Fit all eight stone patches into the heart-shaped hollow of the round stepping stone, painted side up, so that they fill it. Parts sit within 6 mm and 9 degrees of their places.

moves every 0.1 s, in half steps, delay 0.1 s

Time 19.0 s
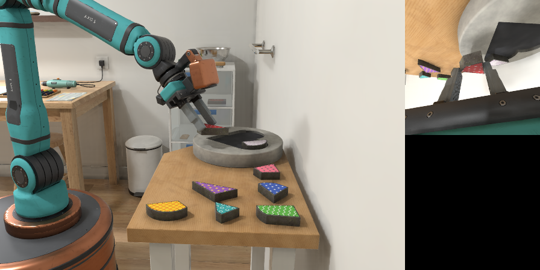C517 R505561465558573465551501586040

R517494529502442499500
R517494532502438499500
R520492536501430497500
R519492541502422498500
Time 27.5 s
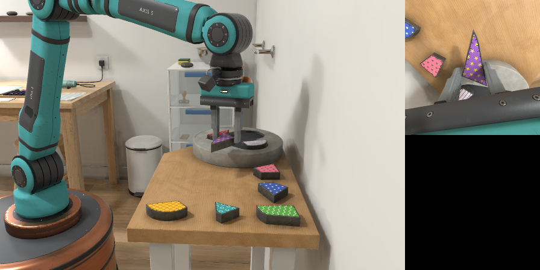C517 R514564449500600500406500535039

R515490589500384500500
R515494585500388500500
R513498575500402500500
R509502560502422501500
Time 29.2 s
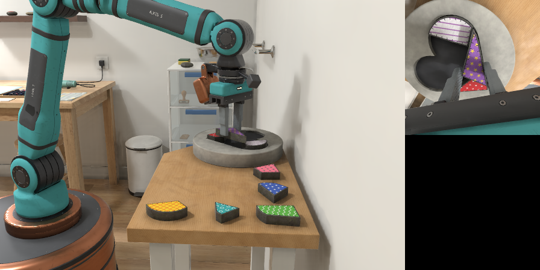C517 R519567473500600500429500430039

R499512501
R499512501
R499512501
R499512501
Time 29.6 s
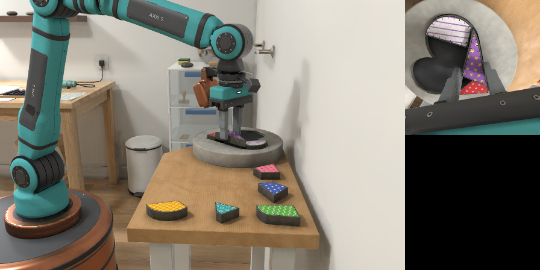C517 R518570473500600500428500430039

R499510501
R499512501
R497510503
hold
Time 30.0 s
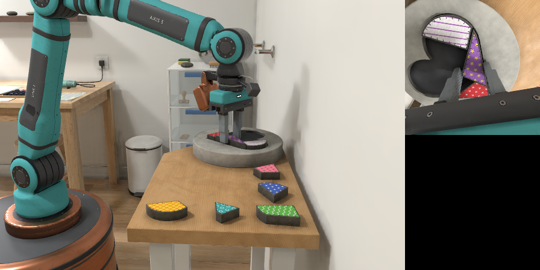C517 R518572473500600500428500430039

hold
R499498501
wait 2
R499498501500498500510
R499498501500498500505
hold
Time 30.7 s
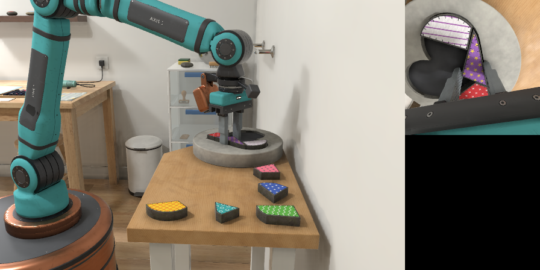C517 R518573473500600500429500430042

hold
R499490501
R497474500500502500500
R501458484506514503500
R507450450518542513500
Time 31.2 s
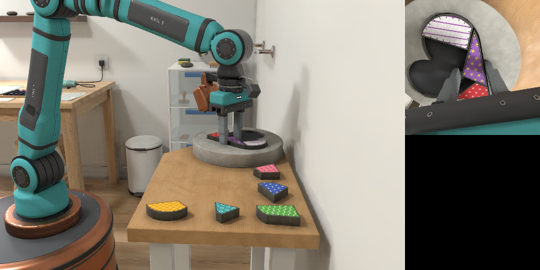C517 R519572473500600500429500430044

R515456412534572522500
R524470386547592525500
R527482375555600523522
R531490373557604515500
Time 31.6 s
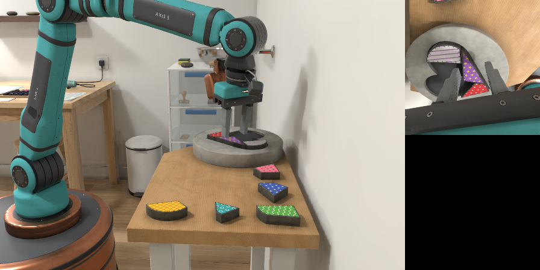C517 R521565462493598516410501456044

R535496372561604507500
R540500369561604496500
R541504370558602487500
R541508375552596481500
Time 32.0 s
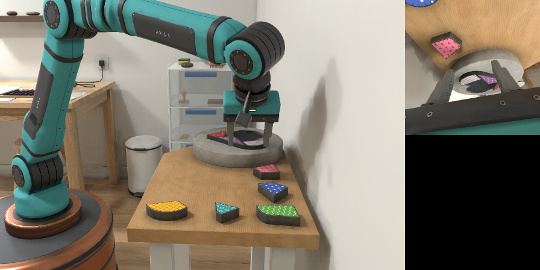C517 R527564441507587549401501514066

R536510389544584479500
R529512413533566481500
R519512439521546485500
R511510464512528489500
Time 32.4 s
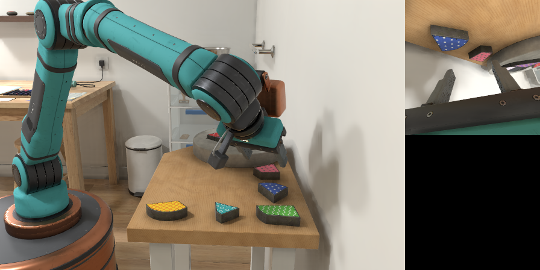C517 R533566422542570558420499559066

R506506482505516493500
hold
hold
hold
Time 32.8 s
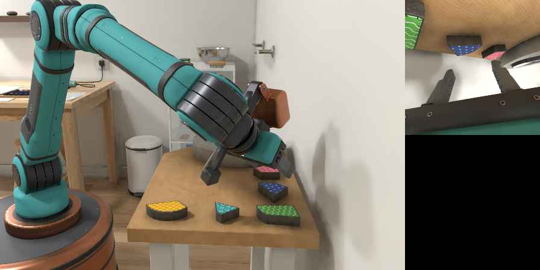C517 R535568417553564555428499569066

R503514500499502499500
R504532499499504499500
R504544499
R501544499
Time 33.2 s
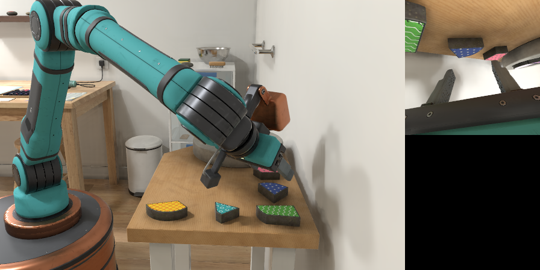C517 R535569417553564555428500570066

R499532501
R499520501
R499508501
R499502501500500500483
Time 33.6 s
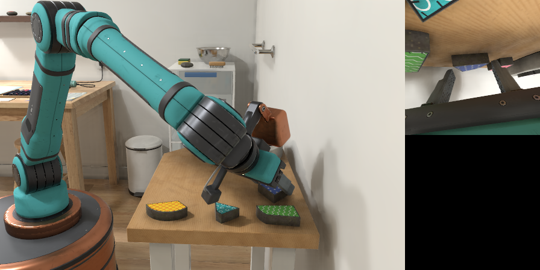C517 R536577417554564554429500571066

hold
hold
hold
R497494503
R497482503
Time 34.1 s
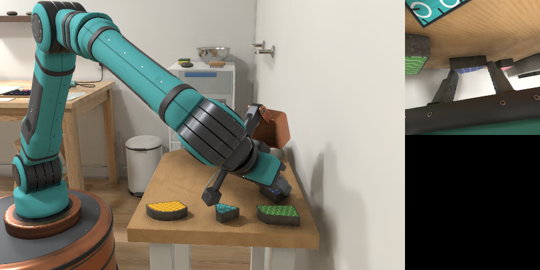C517 R536577417554564554429500571054

R499468507499504501500
R501450524494524506500
R504440549490546510500
R508440579490574513500
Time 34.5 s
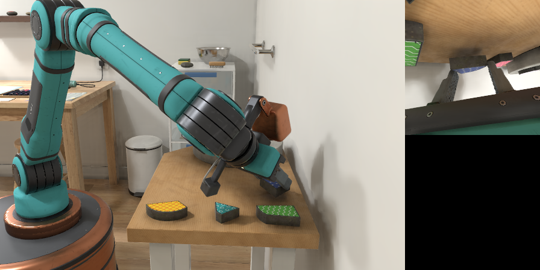C517 R536573418556566550434500575054

R509450597493592512500
R506464600495598508500
R503474597497596507500
R502478589497588503500
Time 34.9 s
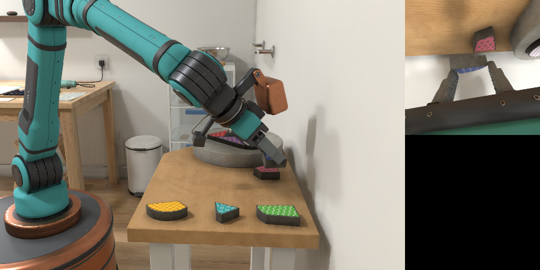C517 R538566431567571521471499596054

R501482579498578502500
R499484570498568500500
R499486562500558500500
R500486557500552500500
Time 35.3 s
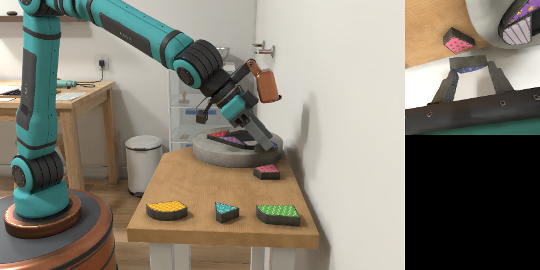C517 R538564445567573485521500598054

R499488552500548500500
R498488549499546498500
R496490549499546498500
R498488550499546498500
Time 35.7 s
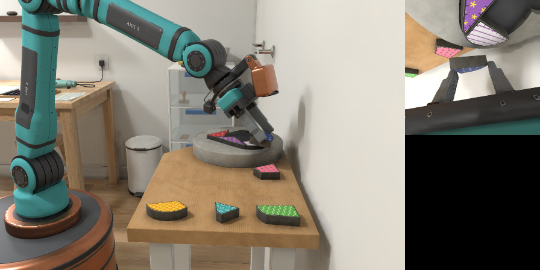C517 R538563454560573468547500588054

R498490552499548498500
R496492555499554498500
R493492560498558497500
R493492570496566498500
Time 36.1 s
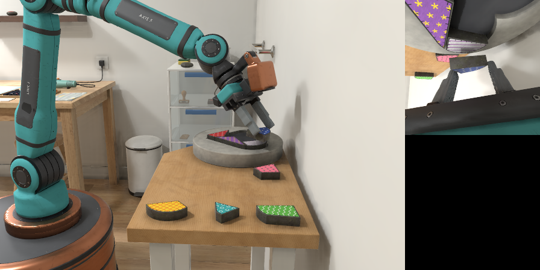C517 R538562461552573454567500575054

R492492581493576496500
R492492591489584494500
R491494586485580493500
R491500575485568495500
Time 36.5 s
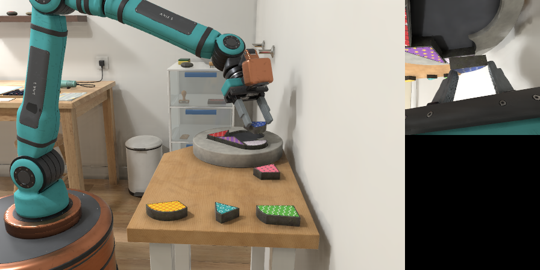C517 R537561473531570436591499542054

R492510550488546498500
R494516527494526501500
R496516512
R498512504
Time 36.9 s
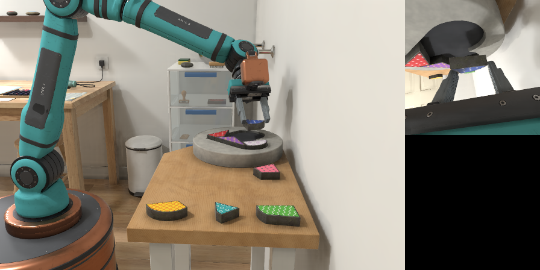C517 R536563484509564424599499512054

R498506502
hold
R498498500
hold
hold
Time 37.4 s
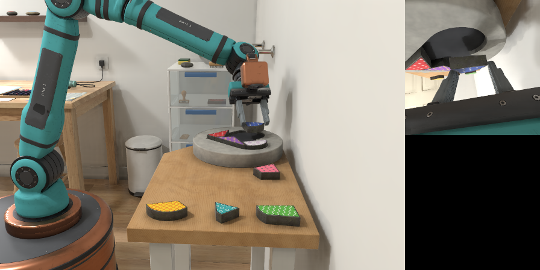C517 R536564484509564424599500511054

hold
R498498502498502500500
R496500502498504500500
R496506502498508502500
R496508502
R498512502
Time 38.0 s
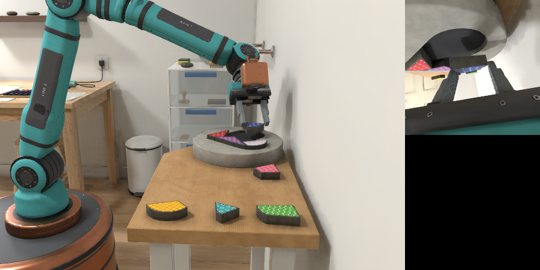C517 R536565484507564423600500509054

R498510502
R498512502
R498512502
R498512502
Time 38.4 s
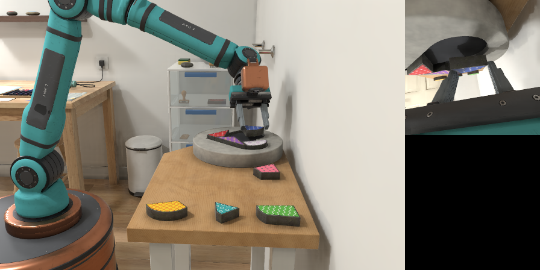C517 R536567484505564423600501508054

R498510500
R500508498
R500508498
R500506498
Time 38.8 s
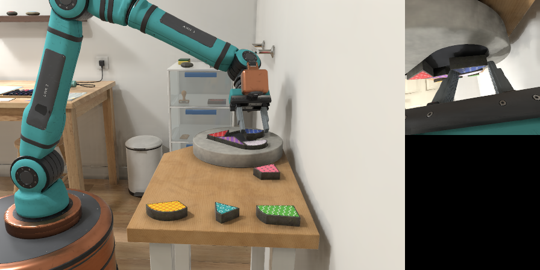C517 R536569484505564423600501508054

R498504500
hold
hold
R498500502500500500510
